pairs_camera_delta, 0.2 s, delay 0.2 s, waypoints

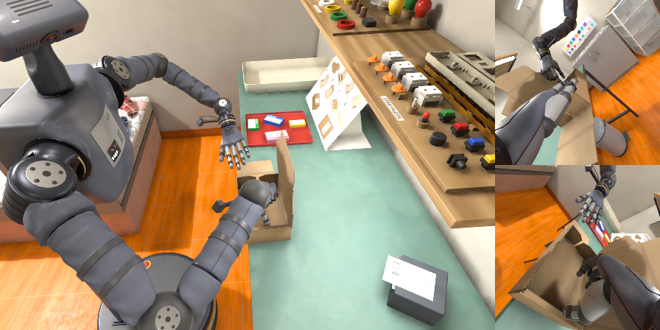R 53 139 910, 30 69 66, -8 -67 74, 40, tips 15 9 125, 16 84 126, 6 45 69, -10 41 61, -22 40 55. L -46 -10 1141, 27 89 35, -10 -34 93, 28, tips 55 -104 74, 27 -144 97, 4 -150 106, -17 -145 97, -40 -123 85. Base. Camera 1664, -4 -73 -68

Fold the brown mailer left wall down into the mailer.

R: position x=+2 y=-1 z=+61 rotation rx=-0.2 ry=-2.1 rz=+2.1 grip=+31 thumb thumb_x=+1 thumb_y=-22 thumb_z=-2 index index_x=+0 index_y=+21 index_z=-2 middle middle_x=+0 middle_y=-1 middle_z=+4 ring ring_x=+0 ring_y=-1 ring_z=+3 little little_x=+1 little_y=-1 little_z=+3 | L: position x=-35 y=-35 z=+49 rotation rx=+8.3 ry=+4.9 rz=-7.3 grip=-1 thumb thumb_x=+0 thumb_y=+0 thumb_z=+0 index index_x=+0 index_y=+1 index_z=+1 middle middle_x=+0 middle_y=-3 middle_z=-4 ring ring_x=+0 ring_y=+0 ring_z=+0 little little_x=+0 little_y=+0 little_z=+1 | base forward=+0 left=+0 turn_left=+0.0
